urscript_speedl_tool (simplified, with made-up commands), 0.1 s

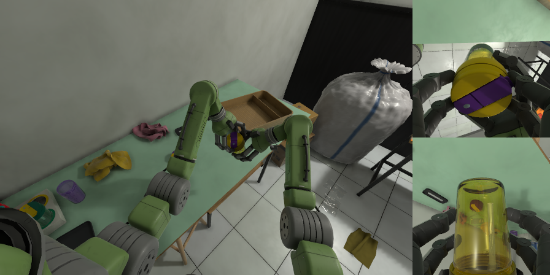R 134 583 486, -65 72 24, -13 20 -97, 55, tips 19 -35 146, 18 36 146, -18 36 146, -18 -36 146. L 113 529 476, 47 88 1, 62 -35 70, 61, tips 19 38 146, 18 -40 146, -18 -36 146, -18 37 146. Base. Camera 801, 0 73 68, 100 0 0

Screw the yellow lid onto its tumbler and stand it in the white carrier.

right: speedl(in_tool([-0.004, 0.002, 0.002, 0.00, 0.00, 0.00]), a=5)
right: rq_move(173)
right: set_thumb([0.000, 0.000, 0.000])
right: set_index([0.000, 0.000, 0.000])
right: set_middle([0.000, 0.000, 0.000])
right: set_ring([0.000, 0.000, 0.000])
left: speedl(in_tool([0.001, -0.003, -0.003, 0.00, 0.00, 0.00]), a=5)
left: rq_move(160)
left: set_thumb([0.000, 0.000, 0.000])
left: set_index([0.000, 0.000, 0.000])
left: set_middle([0.010, 0.000, -0.005])
left: set_ring([0.000, 0.000, 0.000])
set_base([-0.037, 0.049, -0.43])
